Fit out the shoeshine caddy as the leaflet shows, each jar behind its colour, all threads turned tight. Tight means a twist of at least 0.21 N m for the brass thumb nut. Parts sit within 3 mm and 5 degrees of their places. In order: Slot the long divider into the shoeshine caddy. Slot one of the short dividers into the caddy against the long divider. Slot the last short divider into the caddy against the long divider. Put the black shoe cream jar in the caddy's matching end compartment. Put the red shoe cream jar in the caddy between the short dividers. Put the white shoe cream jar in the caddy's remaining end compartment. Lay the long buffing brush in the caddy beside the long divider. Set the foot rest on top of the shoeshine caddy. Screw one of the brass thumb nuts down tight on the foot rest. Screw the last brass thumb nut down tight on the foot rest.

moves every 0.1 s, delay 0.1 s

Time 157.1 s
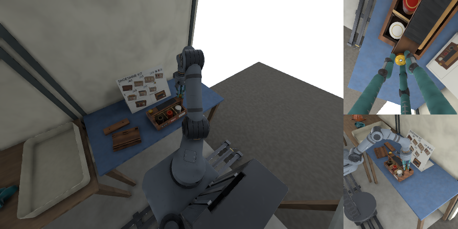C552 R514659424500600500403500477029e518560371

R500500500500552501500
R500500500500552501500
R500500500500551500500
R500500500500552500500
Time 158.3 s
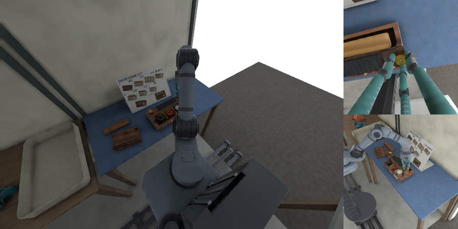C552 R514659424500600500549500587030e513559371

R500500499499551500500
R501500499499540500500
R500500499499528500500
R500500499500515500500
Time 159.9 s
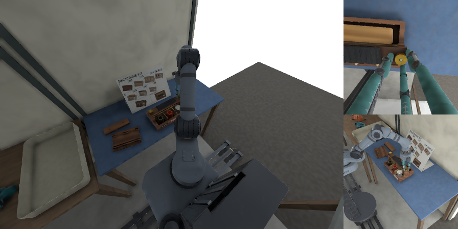C552 R514659424500600500503500600040e514559371

R500500500500448500500
R500500501500448500500
R500500501500448500500
R500500500500448501500
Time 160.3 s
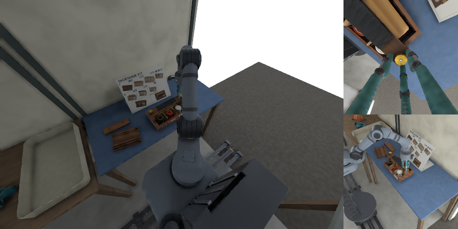C552 R514659424501600500432501574040e515559371

R500500500500448501500
R500500500500449500500
R500500500500448500500
R500500500500448500500
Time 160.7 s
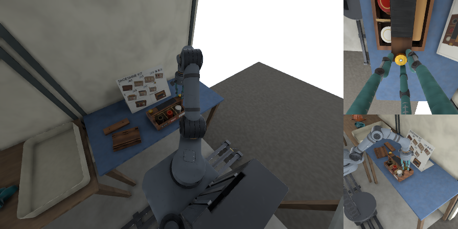C552 R514659424500600500400500505040e517559371

R500500500500449500500
R499500500500448500500e506503499
R500500500500448500500
R501500500500448500500
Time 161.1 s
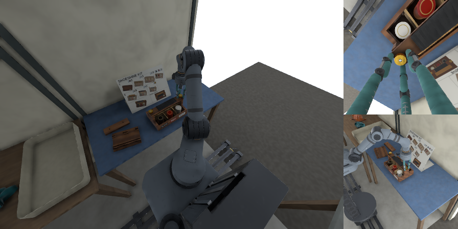C552 R514659424500600500424500434040e519560371

R500500500500448500500
R499500500500448500500
R500500500500449500500
R500500500500448500500
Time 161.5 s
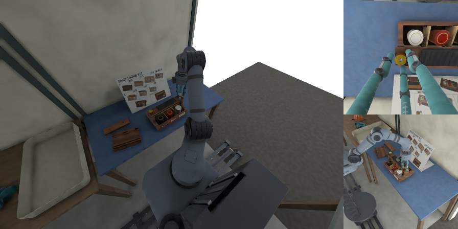C552 R514659424500600500492500400040e520561370

R501500500500448500500
R500500500500450500500
R500500500500460500500
R500500500500473500483
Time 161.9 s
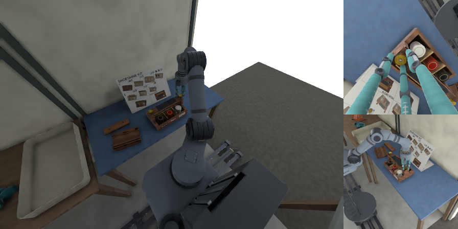C552 R514659424500600500561500421040e521561370

hold
R500500500500504500500
R500500500500525500500
R500500500500542500500
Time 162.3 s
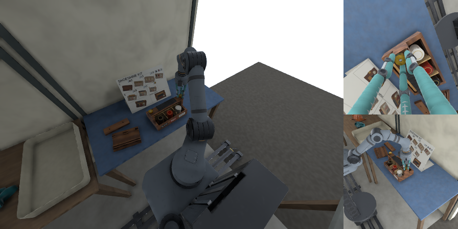C552 R514659424500600500568500426030e521562370

R500500500500551500500
R500500500500552500492
R500500500500552500500
R500500500500552500500
